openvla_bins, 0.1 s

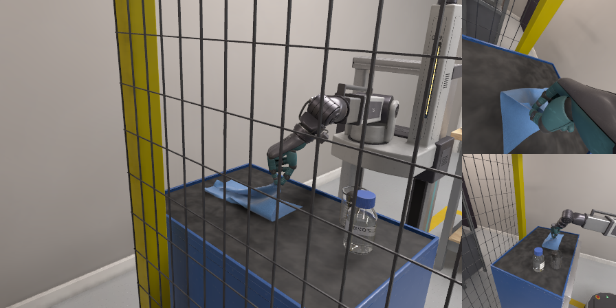R 141 74 1081, 1 94 33, -100 0 3, 0, tips 23 44 120, 22 58 122, 6 30 87, -8 26 68, -18 29 65. Camera 519, 1 -94 -34

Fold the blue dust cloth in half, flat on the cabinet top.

130 130 129 128 128 128 0 128 128 128 128 128 128 128 128 128 128 128 128 128 128 128
